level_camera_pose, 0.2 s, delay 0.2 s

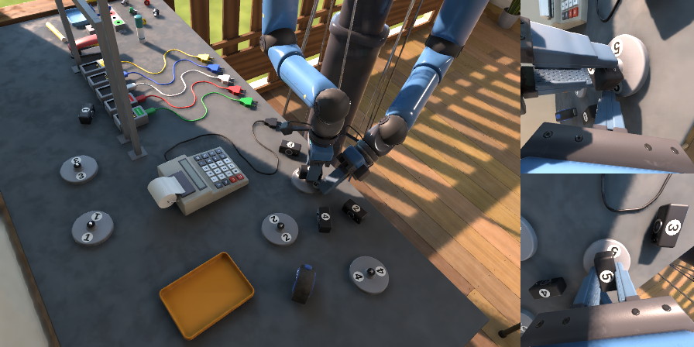R 204 761 631, 0 100 0, 2 0 100, 28. L 238 782 594, -69 59 -42, 50 81 31, 0. Base. Camera 1678, 7 78 63, 100 -9 0
R551690408500600500502500600028 L560695398431559458550581531000 B500500500

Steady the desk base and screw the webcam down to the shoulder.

R551690407500600500574500567000 L560698398432561458552579532000
